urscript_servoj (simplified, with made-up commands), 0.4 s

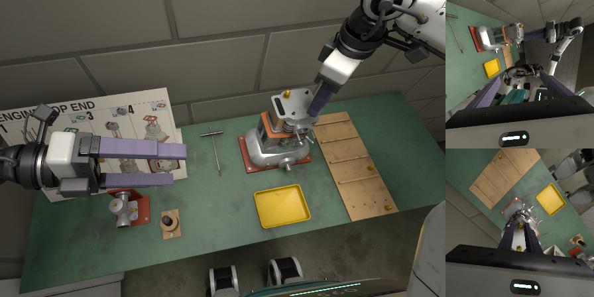R joints 108 27 -87 82 -76 104 -166, 497 -136 274, -1 0 -100, -67 74 0, 26. L joints 106 87 -97 112 -21 70 -162, 360 200 335, 0 -94 -34, 1 -34 94, 110. Torso joints 328. Base. Camera 204 136 708, 44 -7 -90, -14 -99 1
right: servoj([1.8768, 0.4794, -1.5169, 1.4260, -1.3222, 1.8068, -2.8980])
right: rq_move(203)
left: servoj([1.8431, 1.5261, -1.6858, 1.9568, -0.3612, 1.2215, -2.8322])
left: rq_move(35)
set_torso([0.328])
set_base([0.000, 0.000, 0.0000])

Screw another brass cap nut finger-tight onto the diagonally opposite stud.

right: servoj([1.8756, 0.4803, -1.5144, 1.4283, -1.3242, 1.8081, -2.9308])
right: rq_move(255)
set_base([0.000, 0.000, -0.0001])
